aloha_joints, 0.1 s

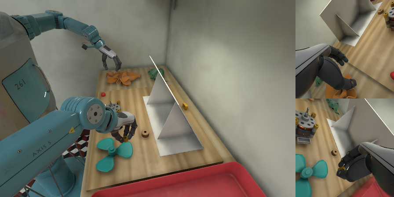R joints 78 65 -83 119 65 -50 21, 469 -220 148, 1 0 -100, 79 61 0, 8, tips 16 34 124, 24 56 125, 6 58 125. L joints 100 84 -105 128 65 -46 30, 429 310 167, 0 0 -100, -92 39 0, 53, tips 15 -13 124, 24 -80 125, 6 -81 125. Torso joints 317. Base. Camera 482 -544 547, 16 79 -60, 98 -20 1
[1.748, 1.460, -1.839, 2.226, 1.140, -0.811, 0.522, 0.55, 0.015, -0.013, 0.124, 0.024, -0.080, 0.125, 0.006, -0.081, 0.125, 1.361, 1.137, -1.440, 2.076, 1.142, -0.874, 0.367, 0.09, 0.016, 0.034, 0.124, 0.024, 0.056, 0.125, 0.006, 0.058, 0.125, 0.317, 0.000, 0.000, 0.000]

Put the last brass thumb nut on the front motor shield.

[1.749, 1.460, -1.838, 2.226, 1.143, -0.812, 0.521, 0.55, 0.015, -0.013, 0.124, 0.024, -0.081, 0.125, 0.006, -0.080, 0.125, 1.406, 1.040, -1.467, 2.117, 1.175, -0.909, 0.341, 0.00, 0.017, 0.047, 0.120, 0.023, 0.051, 0.123, 0.006, 0.051, 0.122, 0.317, 0.000, 0.000, 0.000]
